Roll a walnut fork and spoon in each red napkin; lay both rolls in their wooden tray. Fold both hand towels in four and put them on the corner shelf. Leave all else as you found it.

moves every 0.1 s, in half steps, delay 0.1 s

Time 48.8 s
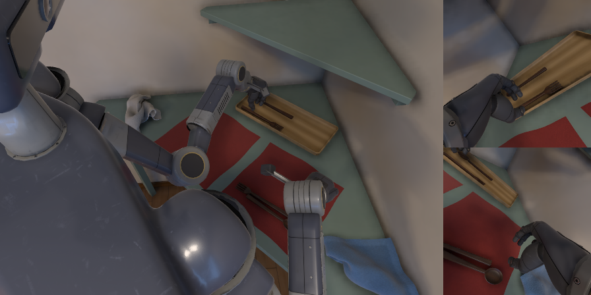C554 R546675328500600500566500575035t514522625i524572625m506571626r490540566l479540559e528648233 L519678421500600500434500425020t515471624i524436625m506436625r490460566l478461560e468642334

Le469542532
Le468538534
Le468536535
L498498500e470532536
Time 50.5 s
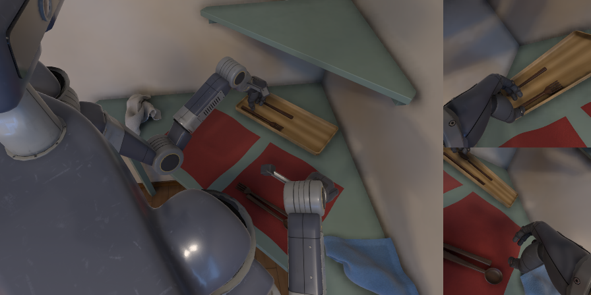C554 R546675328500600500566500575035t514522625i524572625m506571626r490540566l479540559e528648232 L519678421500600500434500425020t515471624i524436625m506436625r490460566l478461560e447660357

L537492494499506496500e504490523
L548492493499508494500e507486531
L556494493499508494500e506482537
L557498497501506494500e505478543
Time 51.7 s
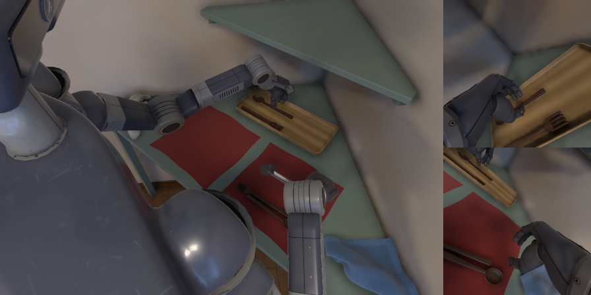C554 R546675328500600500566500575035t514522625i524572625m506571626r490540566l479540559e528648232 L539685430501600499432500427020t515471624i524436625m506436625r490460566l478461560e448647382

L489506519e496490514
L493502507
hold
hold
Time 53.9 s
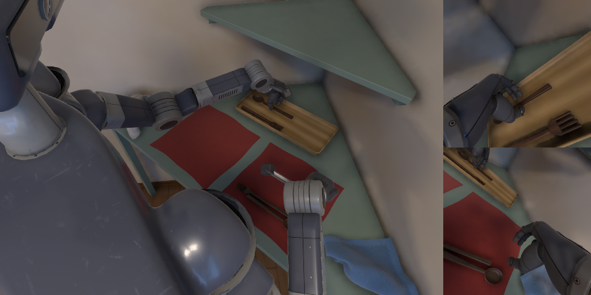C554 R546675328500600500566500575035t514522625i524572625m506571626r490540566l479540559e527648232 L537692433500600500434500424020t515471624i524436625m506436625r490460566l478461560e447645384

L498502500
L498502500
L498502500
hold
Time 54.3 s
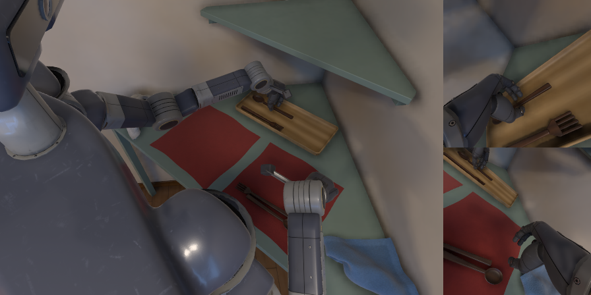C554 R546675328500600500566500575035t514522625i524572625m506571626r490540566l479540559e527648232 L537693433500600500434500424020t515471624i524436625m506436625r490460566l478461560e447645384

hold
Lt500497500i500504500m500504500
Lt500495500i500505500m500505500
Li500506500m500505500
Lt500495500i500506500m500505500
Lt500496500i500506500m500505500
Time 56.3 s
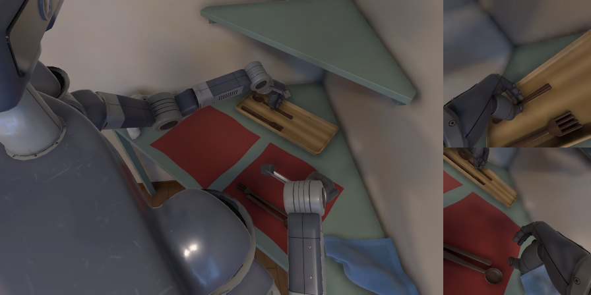C554 R546675328500600500566500575035t514522625i524572625m506571626r490540566l479540559e527648232 L537693433500600500434500424005t515464624i524444626m506444625r490460558l479460553e447646384

L498494500t501485495r499499499l500499499
L496488497
L496482497
L494482497t501494498r500498499l500499499
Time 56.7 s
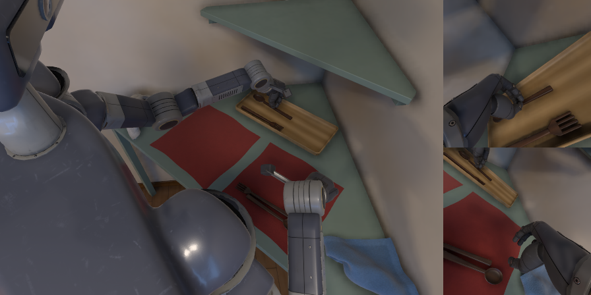C554 R546675328500600500566500575035t514522625i524572625m506571626r490540566l479540559e527648232 L537691433500600500434500424000t515458622i523448624m506445624r490459557l478459552e447645384

L489472492t501493498
L482466487t501492497m500505498
L473468482
L463474476
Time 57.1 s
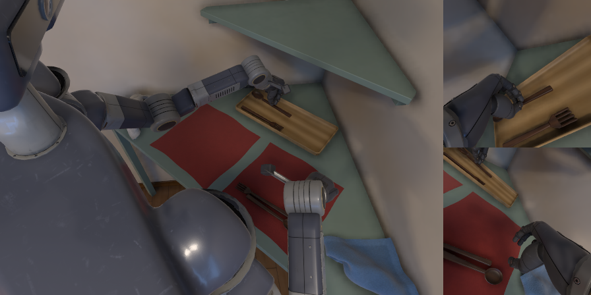C554 R546675328500600500566500575035t514522625i524572625m506571626r490540566l479540559e527648232 L535685431500600500435500424000t515458623i523449624m506446624r490457556l478459551e445647384

L458484471
L452494470500502502500
L443500465
L433500461500502500500
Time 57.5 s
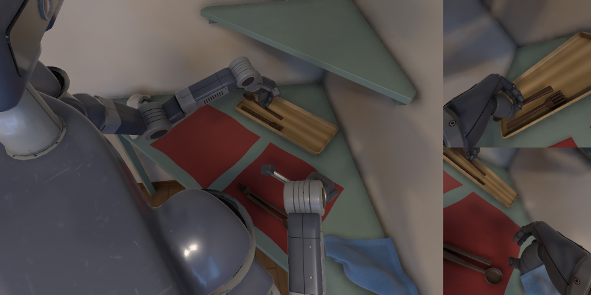C554 R546675328500600500566500575035t514522625i524572625m506571626r490540566l479540559e527648232 L525682425500600500434500425000t515457622i523448624m506445625r490457556l478459551e437654382

L426500458
L420500455500502500500e440542466
L415500450
L411500450500502502500
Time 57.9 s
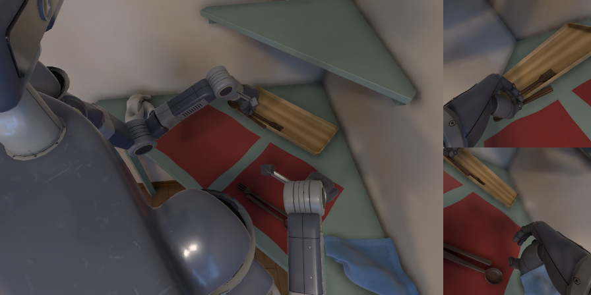C554 R546675328500600500566500575035t514522625i524572625m506571626r490540566l479540559e527648232 L511683416501600501433501426000t515457622i523448624m506445625r490457556l478459551e425663375

L411502450
L410502452498504502500
L412502452
L416502454
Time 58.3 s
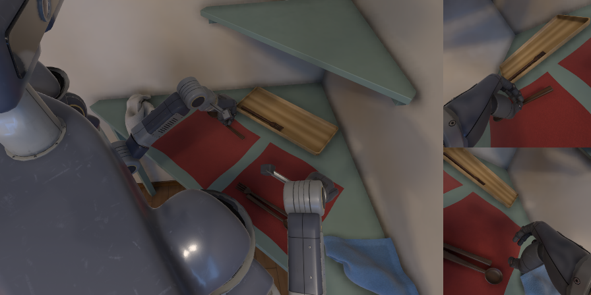C554 R546675328500600500566500575035t514522625i524572625m506571626r490540566l479540559e528648233 L490683404500600500432500427000t515457622i523448624m506445625r490457556l478459551e412672360

L422502457500502502500
L427502462
L437502466500502500500
L446502471500502500500
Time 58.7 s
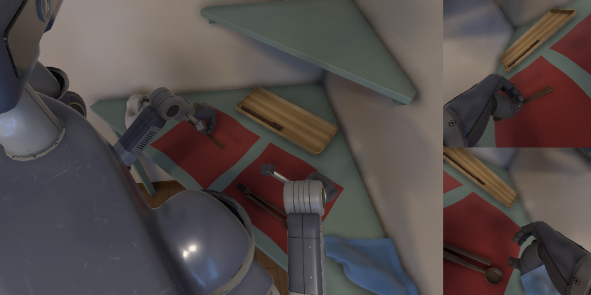C554 R546675328500600500566500575035t514522625i524572625m506571626r490540566l479540559e528648233 L473683395500600500431500428000t515457622i523448624m506445625r490457556l478459551e403674341

L451506476
L457512477
L461520480
L464526482
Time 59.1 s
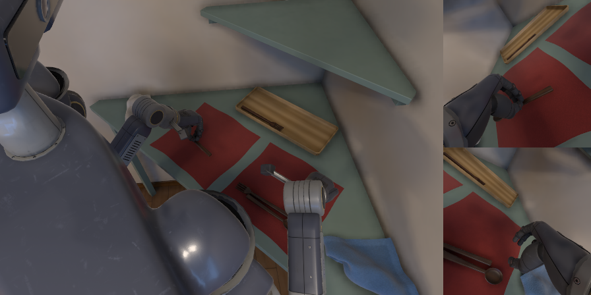C554 R546675328500600500566500575035t514522625i524572625m506571626r490540566l479540559e528648233 L464685390500600500430500428000t515457622i523448624m506445625r490457556l478459551e399672325

L472526485
L481522489
L491520494
L496516497
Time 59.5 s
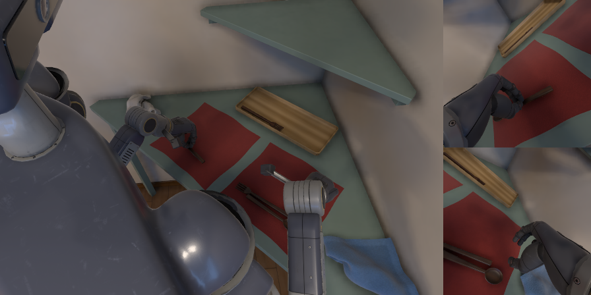C554 R546675328500600500566500575035t514522625i524572625m506571626r490540566l479540559e528648233 L459690387500600500431500428000t515457622i523448624m506445625r490457556l478459551e397668313

L498514500
L498512500
hold
hold
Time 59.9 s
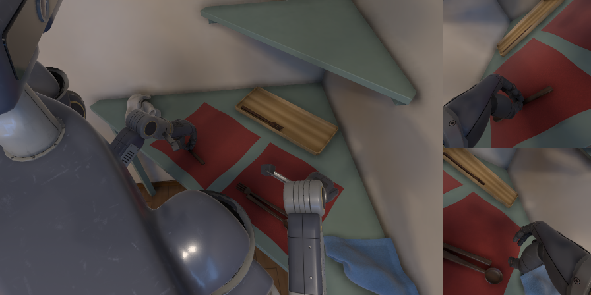C554 R546675328500600500566500575035t514522625i524572625m506571626r490540566l479540559e528648233 L458693387500600500430500428000t515458622i523449624m506446624r490457556l478459551e396668311

hold
L498500500500500500500
hold
hold
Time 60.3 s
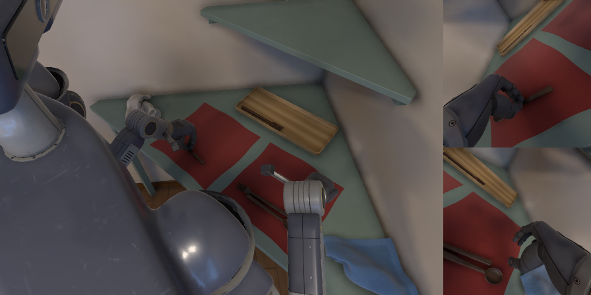C554 R546675328500600500566500575035t514522625i524572625m506571626r490540566l479540559e528648233 L458693387500600501430500428000t515458622i523449624m506446624r490457556l478459551e396668311

hold
L498500500
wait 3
Lt501493497m500504498
Lt501498499i500499500m500500499r500501502l500501501
Lt500507501i501492501m500494500r500502506l501502505
Lt500512502i501488501m500490501r500501506l501503506
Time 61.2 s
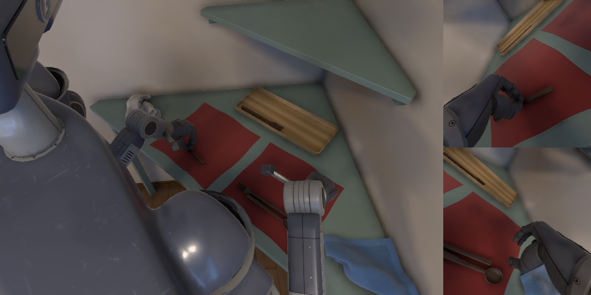C554 R546675328500600500566500575035t514522625i524572625m506571626r490540566l479540559e528648233 L458692387500600500430500428000t515458622i523449624m506446624r490458557l478459551e396668311

Lt500512502i501488501r500501505l501501507
Lt500509502i500493501
Lt500503500r500500502
Lt500501500r500500502
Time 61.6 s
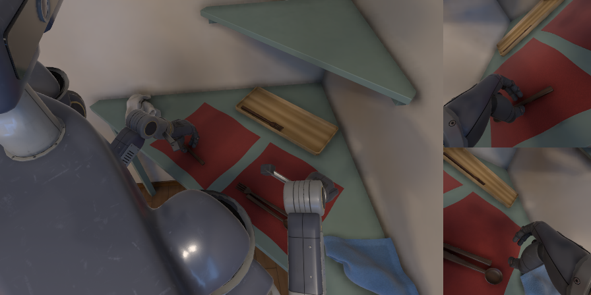C554 R546675328500600500566500575035t514522625i524572625m506571626r490540566l479540559e528648233 L458693387500600500430500428020t515471625i524436625m506436625r490459563l479461559e396668311

Lr500500502
hold
Lr500501501
Lr500501501
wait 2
L498492500
L500486500
L500482500
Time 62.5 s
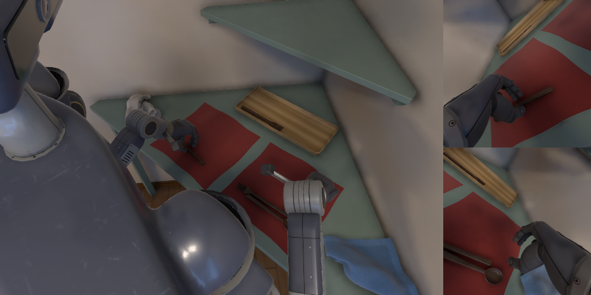C554 R546675328500600500566500575035t514522625i524572625m506571626r490540566l479540559e528648233 L458692387500600500430500428020t515471624i523436626m506436625r490460566l479461559e396668311

L500478502
L507474505500498500500
L519474511
L531476519500496500500
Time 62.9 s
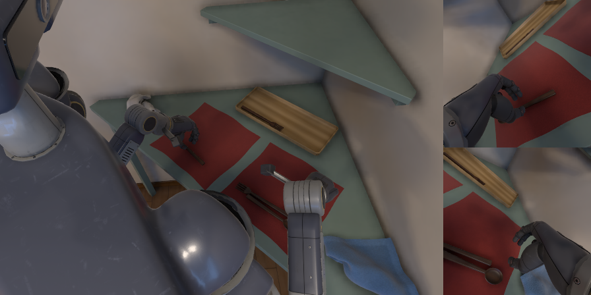C554 R546675328500600500566500575035t514522625i524572625m506571626r490540566l479540559e528648233 L459688387500600501431500428020t515471624i523436626m506436625r490460566l479461559e397670315

L541476525498496500500
L548480528498496500500
L554486531500496500500
L560492534
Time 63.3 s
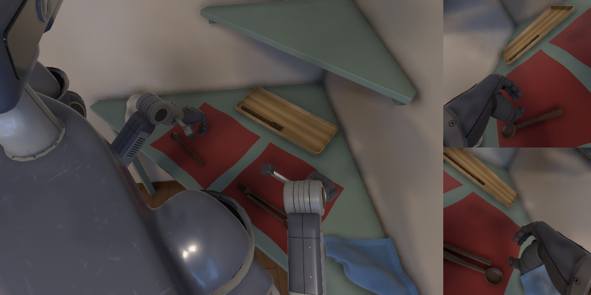C554 R546675328500600500566500575035t514522625i524572625m506571626r490540566l479540559e528648233 L467683392500600500433500426020t515471624i523436626m506436625r490460566l479461559e401674333

L565498537
L577502540
L586502546
L592502547
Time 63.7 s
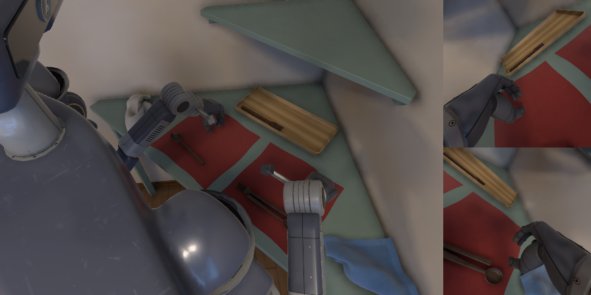C554 R546675328500600500566500575035t514522625i524572625m506571626r490540566l479540559e528648233 L484682401499600500434499425020t515471624i523436626m506436625r490460566l479461559e408673353

L592504549
L588504546
L582504543
L569504537
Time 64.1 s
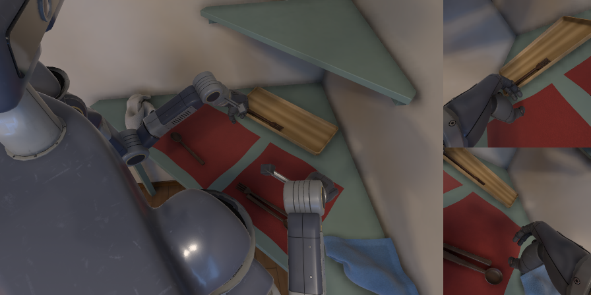C554 R546675328500600500566500575035t514522625i524572625m506571626r490540566l479540559e528648233 L504683412499600500434499425020t515471624i523436626m506436625r490460566l479461559e420667370

L556506531
L542506527e528474527
L533508521
L527510520
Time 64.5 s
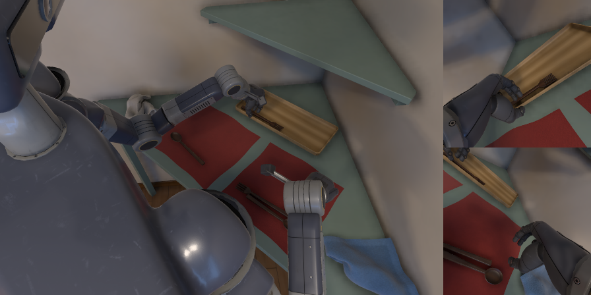C554 R546675328500600500566500575035t514522625i524572625m506571626r490540566l479540559e528648232 L517684419499600500434499425020t515471624i523436626m506436625r490460566l479461559e429660378

L524510516
L518510513
L511512510
L503506505
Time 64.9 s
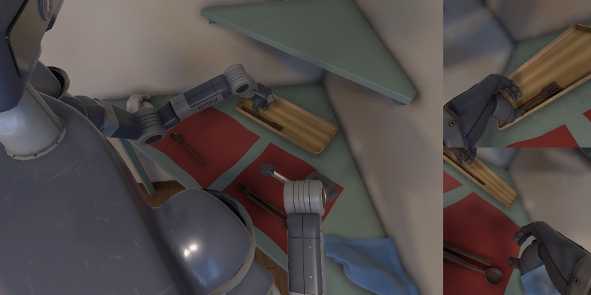C554 R546675328500600500566500575035t514522625i524572625m506571626r490540566l479540559e527648232 L523687423499600500434500425020t515471624i523436626m506436625r490460566l479461559e433657380

hold
hold
hold
L498506500
L498512500
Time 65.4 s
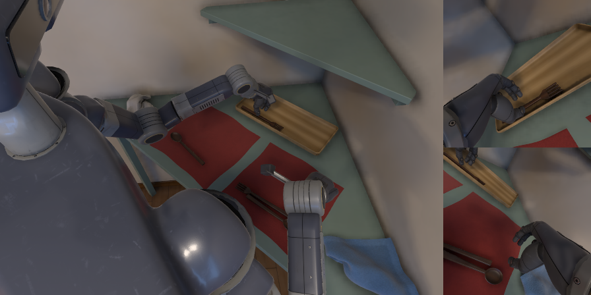C554 R546675328500600500566500575035t514522625i524572625m506571626r490540566l479540559e527648232 L524688424500600500434500425020t515471624i523436626m506436625r490460566l479461559e434657381

L496512497
L496510497
L498508500
L498506502500498500500
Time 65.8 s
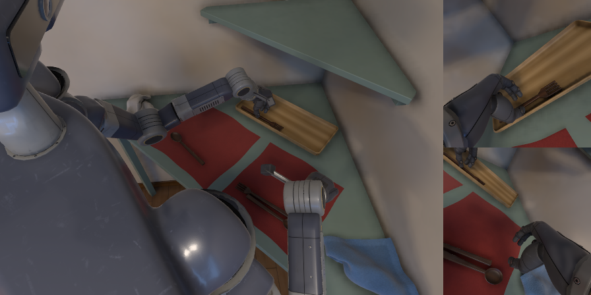C554 R546675328500600500566500575035t514522625i524572625m506571626r490540566l479540559e528648232 L524691423500600500434500425020t515471624i523436626m506436625r490460566l479461559e433657380

L498504500
L498504500
L500502502
L500500502
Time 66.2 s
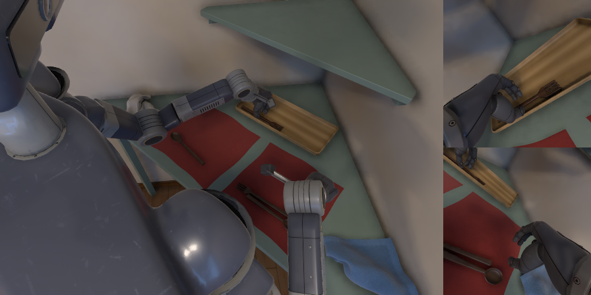C554 R546675328500600500566500575035t514522625i524572625m506571626r490540566l479540559e528648232 L524692424500600500434500425020t515471624i523436626m506436625r490460566l479461559e433658380

L501500504
L501500504
L500500502
hold
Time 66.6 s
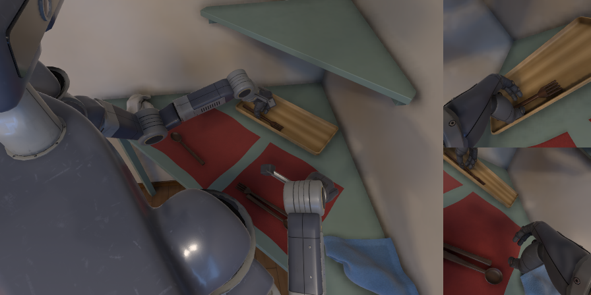C554 R546675328500600500566500575035t514522625i524572625m506571626r490540566l479540559e528648232 L525692424500600500434500425020t515471624i523436626m506436625r490460566l479461559e434657380

L496502497
Lt500496500i500504500m500503500
L494500497t500496499i500503499m500502499
L495498495t500497500i500504500m500503500
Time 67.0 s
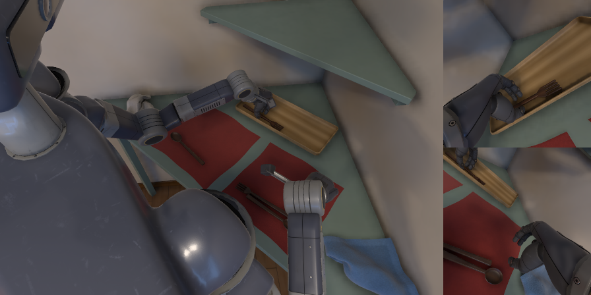C554 R546675328500600500566500575035t514522625i524572625m506571626r490540566l479540559e528648232 L525693424500600500434500425020t515471624i523436626m506436625r490460566l479461559e434657380

L494498497t500496500i500505500m500505500
L496498497
Lt500496500i500506500m500505500
Lt500501500i500506500m501500500
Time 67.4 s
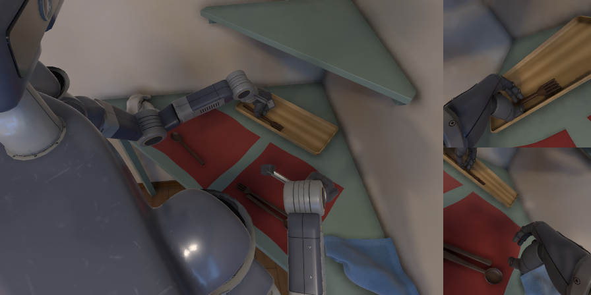C554 R546675328500600500566500575035t514522625i524572625m506571626r490540566l479540559e528648232 L524693424500600500434500424009t515466624i524442626m506441625r490460566l479461559e433658379

Lt500499499i500501499m500501499
Lt501493498i499503498m500503498r500500499l500500499
Lt501486496i499504498m499506498r500500497l500500497
Lt502484495i499506498m500506498
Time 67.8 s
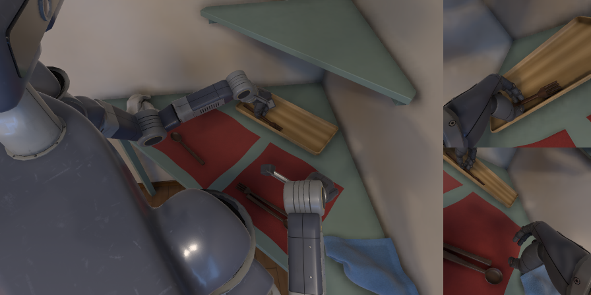C554 R546675328500600500566500575035t514522625i524572625m506571626r490540566l479540559e528648232 L524693423500600500434500425008t515466624i524444625m506442625r490460566l479461559e433658379

Lr500500497
Li498508497m500507497r500500497l501499498
Lt501487496l501499498
Lr500500497l501499498
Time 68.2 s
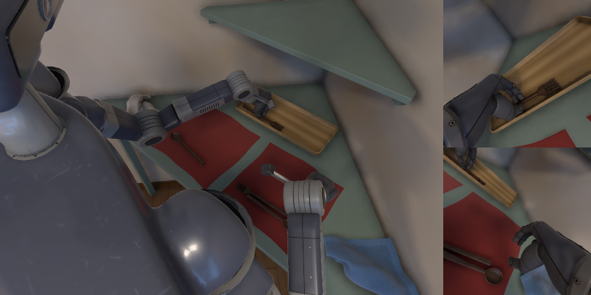C554 R546675328500600500566500575035t514522625i524572625m506571626r490540566l479540559e528648232 L524693423500600500434500425006t515464624i524444626m507443625r490460561l479460556e433658379

Li499507497r500500497l500500498
hold
Lr500499498l500500498
hold
hold
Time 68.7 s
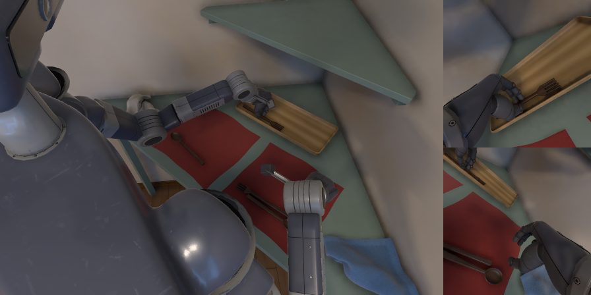C554 R546675328500600500566500575035t514522625i524572625m506571626r490540566l479540559e528648232 L524693423500600500434500425006t515464624i524444625m507443625r490460558l479460553e433658379

L498492500t501486495r499499499l500499499
L498482500
L498478500
L496476499r500499499l500499499
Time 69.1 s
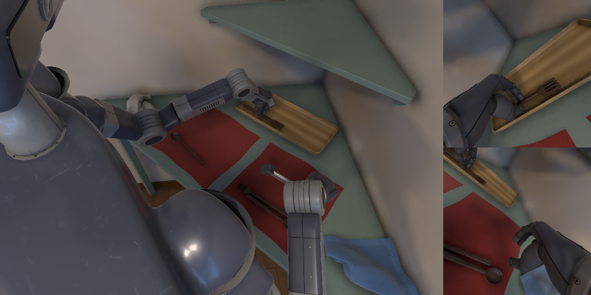C554 R546675328500600500566500575035t514522625i524572625m506571626r490540566l479540559e528648232 L524691423500600500434500425006t515464624i524444625m507443625r490459557l478459552e434657380

L489472494
L480470487
L471474479
L464478474
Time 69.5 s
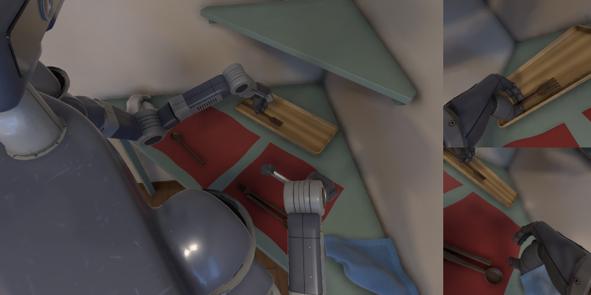C554 R546675328500600500566500575035t514522625i524572625m506571626r490540566l479540559e528648232 L521685422500600500434500425006t515464624i524444625m507443625r490458556l478458551e433658380

L460488471498502502500
L456496469493502505500
L451500466493502507500
L445500463493502507500
